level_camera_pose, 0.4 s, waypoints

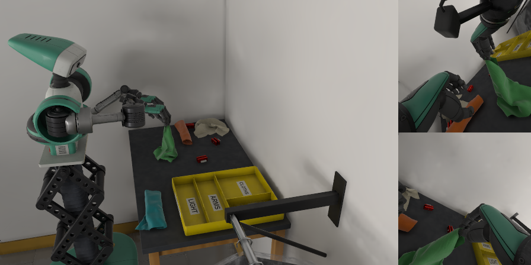R -189 863 1755, 45 89 -3, 89 -45 -5, 0, tips 15 42 125, 22 54 126, 4 52 126, -13 47 122, -27 49 109. L -258 885 1905, 47 87 -18, -82 50 28, 44, tips 15 -17 124, 21 -76 125, 4 -77 125, -13 -78 122, -27 -79 109. Base. Camera 1069, -1 47 88, 100 3 0
R453716689545589497589455495000t500500500i500500500m500500500r500500500l500500500 L436721726547587482418550528044t500500500i500500500m500500500r500500500l500500500 B500500500

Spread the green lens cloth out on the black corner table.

R460725684540592502591460507000t502521492i499488495m500493497r500501500
